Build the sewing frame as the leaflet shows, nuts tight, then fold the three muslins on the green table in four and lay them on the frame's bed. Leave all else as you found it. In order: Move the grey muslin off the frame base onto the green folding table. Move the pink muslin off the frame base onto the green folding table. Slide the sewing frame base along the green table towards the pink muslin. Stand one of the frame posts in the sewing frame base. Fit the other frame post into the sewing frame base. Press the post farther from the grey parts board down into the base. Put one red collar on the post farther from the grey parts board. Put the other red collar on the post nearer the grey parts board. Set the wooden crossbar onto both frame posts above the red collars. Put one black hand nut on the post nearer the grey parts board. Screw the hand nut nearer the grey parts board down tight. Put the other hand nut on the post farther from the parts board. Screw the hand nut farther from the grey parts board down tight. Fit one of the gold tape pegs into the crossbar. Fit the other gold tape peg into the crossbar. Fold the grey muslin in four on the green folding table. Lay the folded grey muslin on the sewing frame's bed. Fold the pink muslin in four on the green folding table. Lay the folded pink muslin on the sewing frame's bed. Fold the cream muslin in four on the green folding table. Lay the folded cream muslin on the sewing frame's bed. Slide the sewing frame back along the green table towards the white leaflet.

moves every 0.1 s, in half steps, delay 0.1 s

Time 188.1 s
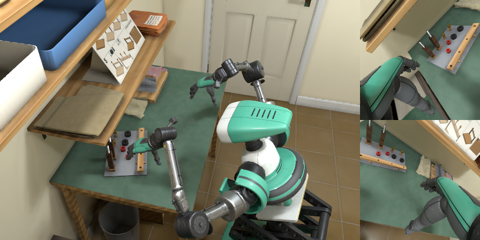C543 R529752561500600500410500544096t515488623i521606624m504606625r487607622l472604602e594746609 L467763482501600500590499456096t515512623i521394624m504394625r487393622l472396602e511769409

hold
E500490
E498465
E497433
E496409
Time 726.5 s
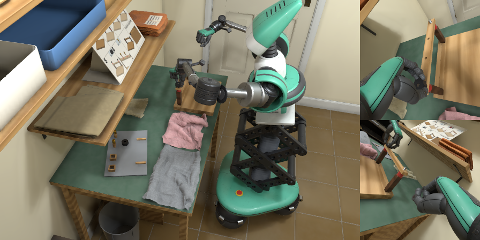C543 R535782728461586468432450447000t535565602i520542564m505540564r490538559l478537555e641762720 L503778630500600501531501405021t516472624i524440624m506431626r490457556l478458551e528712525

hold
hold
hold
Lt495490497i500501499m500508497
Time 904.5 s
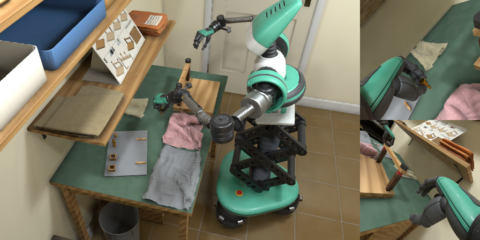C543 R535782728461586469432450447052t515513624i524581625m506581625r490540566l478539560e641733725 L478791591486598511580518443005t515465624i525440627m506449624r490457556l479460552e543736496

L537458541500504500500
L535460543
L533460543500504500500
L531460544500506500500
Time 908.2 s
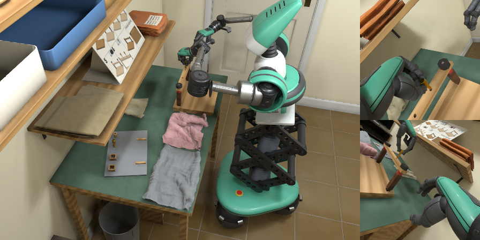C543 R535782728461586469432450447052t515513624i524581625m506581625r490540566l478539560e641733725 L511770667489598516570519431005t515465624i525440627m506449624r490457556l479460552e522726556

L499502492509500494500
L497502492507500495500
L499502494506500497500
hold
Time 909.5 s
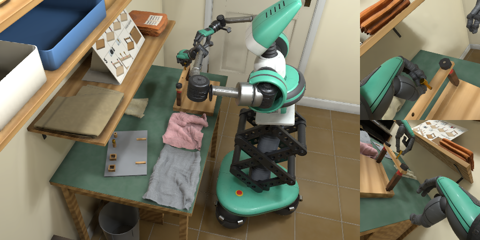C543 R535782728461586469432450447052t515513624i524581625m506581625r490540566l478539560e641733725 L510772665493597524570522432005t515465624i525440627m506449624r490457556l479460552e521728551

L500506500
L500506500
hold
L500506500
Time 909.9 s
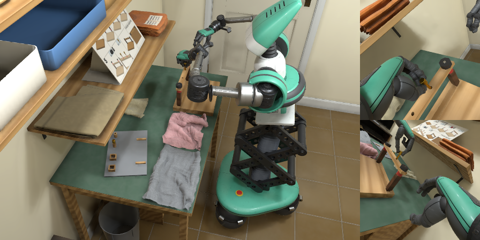C543 R535782728461586469432450447052t515513624i524581625m506581625r490540566l478539560e641733725 L510772666492597524570522432005t515465624i525440627m506450624r490457556l479460552e521729551

hold
hold
L500502498
L500498498
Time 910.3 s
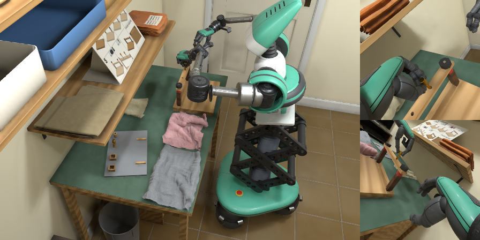C543 R535782728461586469432450447052t515513624i524581625m506581625r490540566l478539560e641733725 L510773666492597524570522432004t515464624i525440627m506450624r490457556l479460552e521729551

hold
L500496500
L502496502
L503496504
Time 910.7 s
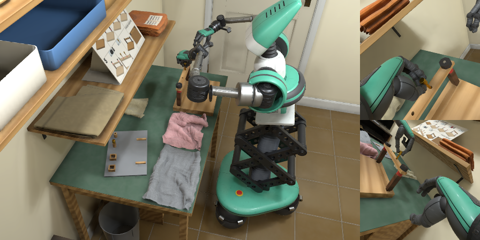C543 R535782728461586469432450447052t515513624i524581625m506581625r490540566l478539560e641733725 L510772665493597524570522432004t515464624i525440627m506450624r490457556l479460552e521729551

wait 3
L502500500
hold
hold
L502502500
L502504498
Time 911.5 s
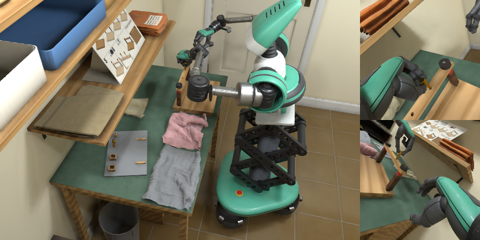C543 R535782728461586469432450447052t515513624i524581625m506581625r490540566l478539560e641733725 L510772666493597524570522432004t515464624i525440627m506450624r490457556l479460552e521729552

L502506498
L500506500
L500506500
hold
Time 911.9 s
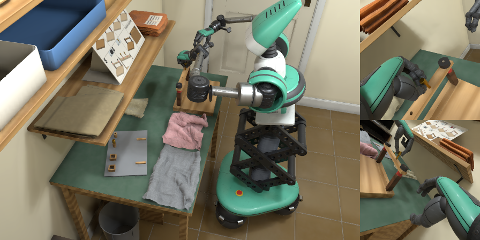C543 R535782728461586469432450447052t515513624i524581625m506581625r490540566l478539560e641733725 L510773666493597524570522432004t515464624i525440627m506450624r490457556l479460552e521730551

hold
hold
L500502500
L500506500
L500508500
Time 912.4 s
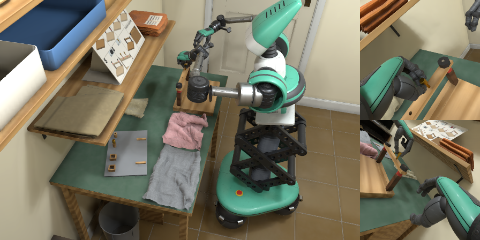C543 R535782728461586469432450447052t515513624i524581625m506581625r490540566l478539560e641733725 L510774666493597524570522432004t515464624i525440627m506450624r490457556l479460552e521730551

L500510500
L500510500
L502510500
L502508500
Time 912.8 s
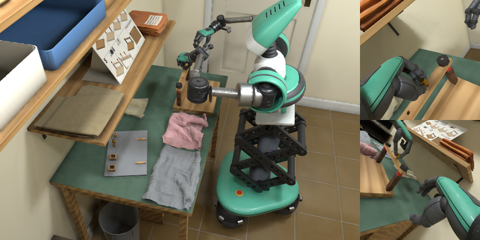C543 R535782728461586469432450447052t515513624i524581625m506581625r490540566l478539560e641733725 L510776666493597524570522432004t515464624i525440627m506450624r490457556l479460552e521731552

L500508500
L500504498e500496500
Le502494500
hold
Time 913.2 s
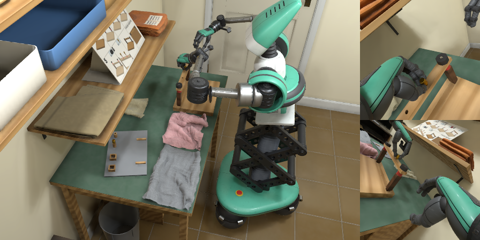C543 R535782728461586469432450447052t515513624i524581625m506581625r490540566l478539560e641733725 L510778666493597523570522432004t515464624i525440627m506450624r490457556l479460552e521732552

L500498500
Lt501496499i499505499
Lt500498500i500502500
Lt500501500i500499500m500499500
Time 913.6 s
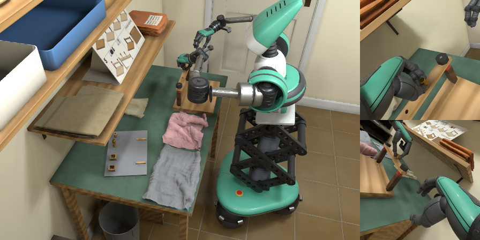C543 R535782728461586469432450447052t515513624i524581625m506581625r490540566l478539560e641732725 L510778666493597524570522432005t515465624i525440627m506450624r490457556l479460552e521731552

Lt500501500m500498500
Lt500502499i499498499m500497500
Lt500503499i499497499m500497500
Lt500506500i499493499m500492500r500501501l500500501
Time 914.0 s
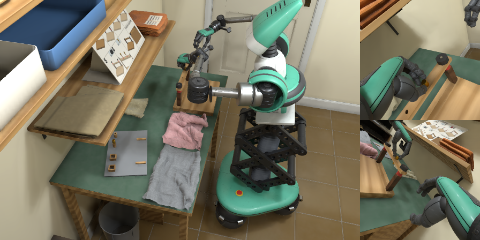C543 R535782728461586469432450447052t515513624i524581625m506581625r490540566l478539560e641732725 L510778666493597524570522432008t515466624i525438627m506448623r490457556l479460552e521731552

Lt500511501i499490499m500485501r500500503l500501502
Lt500514501i500489499m500481502r500501504l500501505
Lt500510501i500493500r500503505
Lt500504500i500497500r500502506l500500504
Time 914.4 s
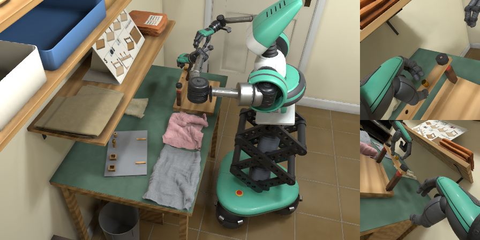C543 R535782728461586469432450447052t515513624i524581625m506581625r490540566l478539560e641732725 L510778666493597524570522432034t515478624i524427625m506431625r490458560l478461556e521731552

Lm500497500
Lr500500502
Lr500500502l501500501
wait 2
L500492500t500501500i500499500m500499500
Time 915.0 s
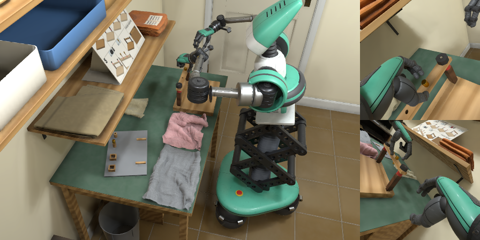C543 R535782728461586469432450447052t515513624i524581625m506581625r490540566l478539560e641732725 L510778666493597524570522432039t515480624i524426626m506426625r490460566l479461559e521731552

L500482500
L500474500
L500470498
L501470494498498500500
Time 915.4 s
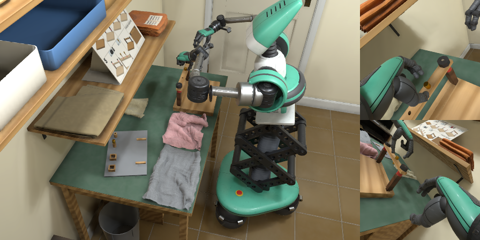C543 R535782728461586469432450447052t515513624i524581625m506581625r490540566l478539560e641732725 L510774666493597524570522432041t515481624i524425626m506425625r490460566l479461559e521730551

L500472488494496503500
L495476470490496504500
L492476451488496504500e502474471
L490480435488494504500e503472455
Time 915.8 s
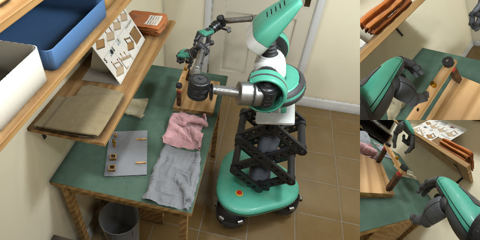C543 R535782728461586469432450447052t515513624i524581625m506581625r490540566l478539560e641732725 L510769661490598519572520433041t515481624i524425626m506425625r490460566l479461559e522727550

L486486427489494506500e504480449
L485492428492496503500e507486440
L483498430496496501500e508496438
L483498432498496500500
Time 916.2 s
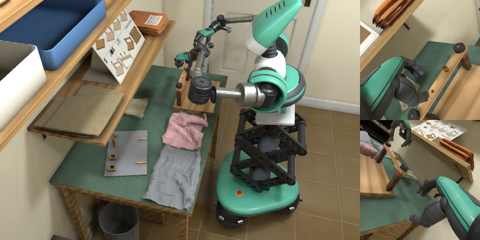C543 R535782728461586469432450447052t515513624i524581625m506581625r490540566l478539560e641733725 L507766647487598513573518434041t515481624i524425626m506425625r490460566l479461559e522722540

L483500434498496500500
L483502434500496498500
L483502434500496498500
L483502434500496500500
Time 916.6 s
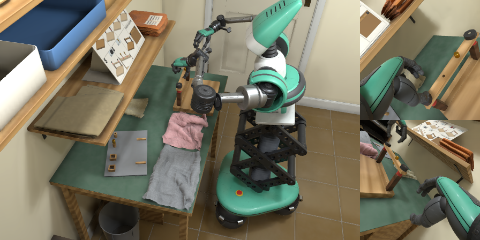C543 R535782728461586469432450447052t515513624i524581625m506581625r490540566l478539560e641732725 L503767633487598512575518437041t515481624i524425626m506425625r490460566l479461559e525723526

L481502434498496500500
L482506436500496500500e527502443
L482510438500496500500
L478514439500494500500
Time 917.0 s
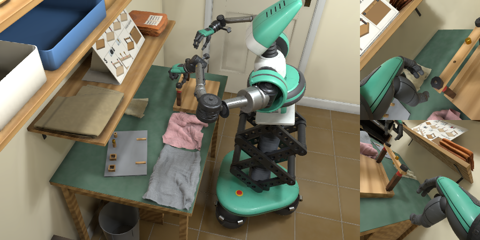C543 R535782728461586469432450447052t515513624i524581625m506581625r490540566l478539560e641732725 L499768619486598512577518439041t515481624i524425626m506425625r490460566l479461559e530725513

L476520439
L474526439500496498500
L475528441498494500500
L473530444498494500500
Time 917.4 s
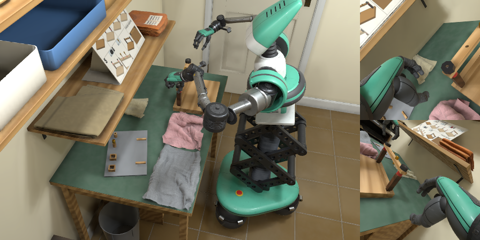C543 R535782728461586469432450447052t515513624i524581625m506581625r490540566l478539560e641732725 L494772607486598511579518441041t515481624i524425626m506425625r490460566l479461559e536728503

L471532444500494500500
L469534444
L469534446500496500500
L470532448500494500500
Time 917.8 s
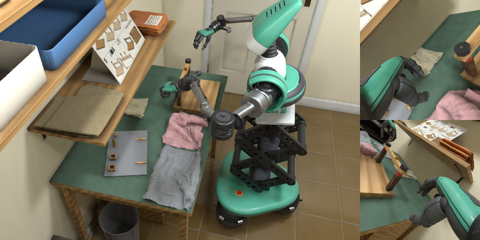C543 R535782728461586469432450447052t515513624i524581625m506581625r490540566l478539560e641732725 L488779595486598510581518444041t515481624i524425626m506425625r490460566l479461559e543732496

L470530448500494500500
L468530448500494500500e520502485
L464532451500494500500
L460534454
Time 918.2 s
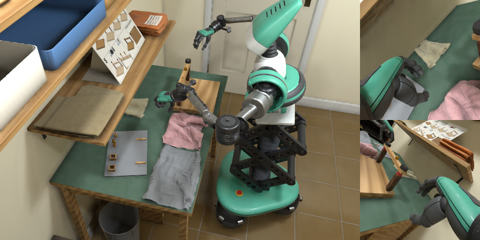C543 R535782728461586469432450447052t515513624i524581625m506581625r490540566l478539560e641732725 L481785585485598510583518448041t515481624i524425626m506425625r490460566l479461559e548734491

L460538454500496500500
L457536456500494500500
L455536459500494500500
L453534459500494500500
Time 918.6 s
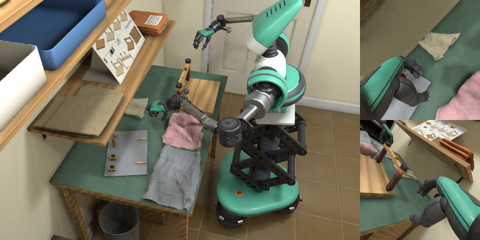C543 R535782728461586469432450447052t515513624i524581625m506581625r490540566l478539560e641732725 L472793575485598509585517451041t515481624i524425626m506425625r490460566l479461559e550735490

L453532459
L451526461498496502500
L449522461500494502500
L447516462500494500500
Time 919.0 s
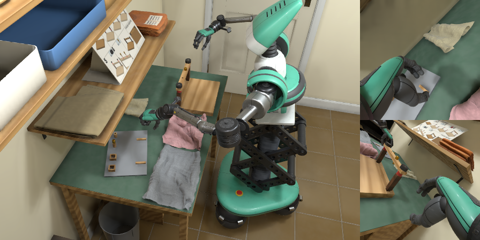C543 R535782728461586469432450447052t515513624i524581625m506581625r490540566l478539560e641732725 L462799567485598509587518453041t515481624i524425626m506425625r490460566l479461559e548737490

L447510462500496500500
L445506462e482496515
L443504462500496502500e478494518
L439502463
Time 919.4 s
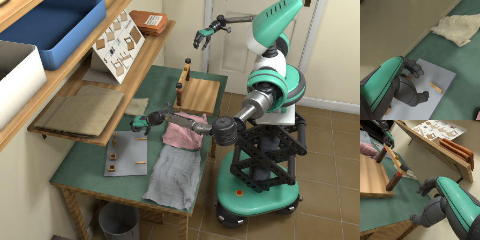C543 R535782728461586469432450447052t515513624i524581625m506581625r490540566l478539560e641732725 L451802559485598508588517455041t515481624i524425626m506425625r490460566l479461559e545737493

L438502465498496500500
L434502470
L435502476500498500500
L439502483500498502500
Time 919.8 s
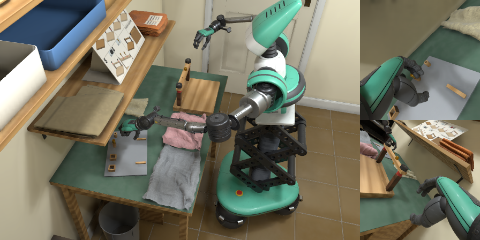C543 R535781728461586469432450447052t515513624i524581625m506581625r490540566l478539560e641733725 L438803553485599508589517457041t515481624i524425626m506425625r490460566l479461559e540737498

L444502489
L448502494
L453502497
L460500500
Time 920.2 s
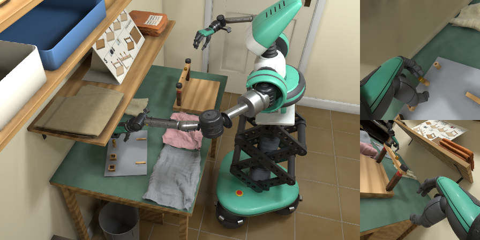C543 R535782728461586469432450447052t515513624i524581625m506581625r490540566l478539560e641733725 L426803551484598508589518458041t515481624i524425626m506425625r490460566l479461559e534741507

L468500501
L474500502
L480500501
hold
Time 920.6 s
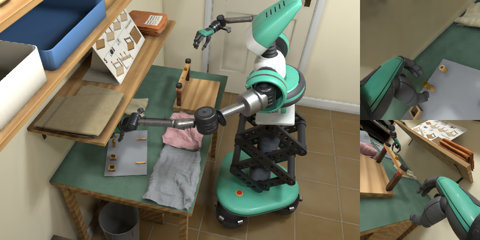C543 R535782728461586469432450447052t515513624i524581625m506581625r490540566l478539560e641733725 L420804551484598508589518458041t515481624i524425626m506425625r490460566l479461559e529744515

L496498501
hold
hold
L500506500
L500510498
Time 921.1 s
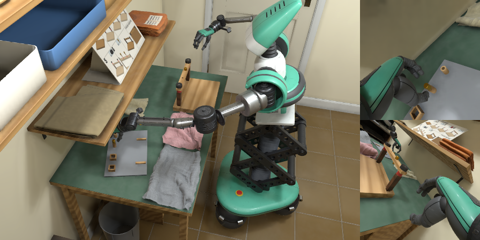C543 R535782728461586469432450447052t515513624i524581625m506581625r490540566l478539560e641733725 L419804551484598508589518458041t515481624i524425626m506425625r490460566l479461559e528744518

L498514500
L498516500
L498518500
L498516500
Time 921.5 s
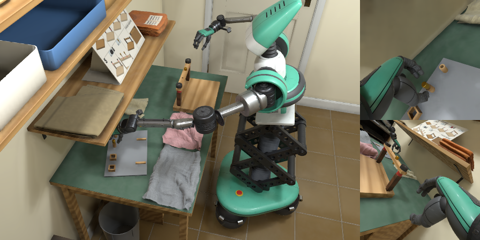C543 R535782728461586469432450447052t515513624i524581625m506581625r490540566l478539560e641733725 L419807551484598508589518458041t515481624i524425626m506425625r490460566l479461559e528746519

L500514500
L500512500
L500506500
L500502500
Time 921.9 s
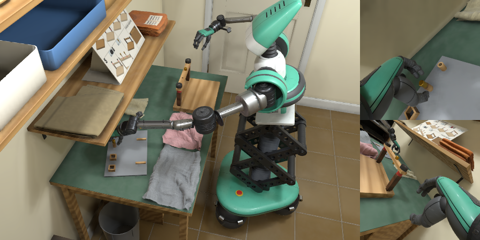C543 R535782728461586469432450447052t515513624i524581625m506581625r490540566l478539560e641733725 L418810551484598508589518458041t515481624i524425626m506425625r490460566l479461559e528748520

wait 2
Lt500497500i500503500m500503500
Lt500495500i500506500m500505500
hold
Lt500496500i500506500m500505500
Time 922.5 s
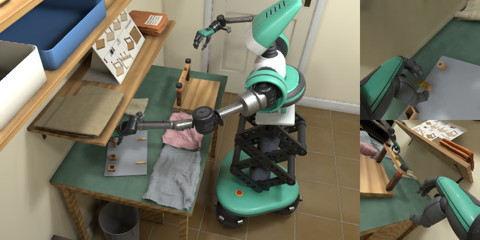C543 R535782728461586469432450447052t515513624i524581625m506581625r490540566l478539560e641733725 L418810551484598508589518458036t515479624i524427626m506427625r490460566l479461559e528748521

Lt500497500i500506500m500505500
Lt500497500i500506500m500505500
Lt500496500i500506500m500505500
Lt500496500i500506500m500505500
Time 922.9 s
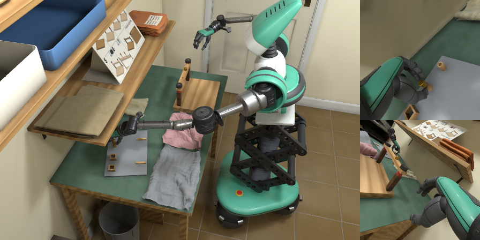C543 R535782728461586469432450447052t515513624i524581625m506581625r490540566l478539560e641733725 L418810551484598508589518458025t515475624i524435626m506433625r490460566l479461559e528748521

Lt500496500i500506500m500505500
Lt500496500i500506500m500505500
Lt500496500i500506500m500505500
Lt500496500i500507500m500505500
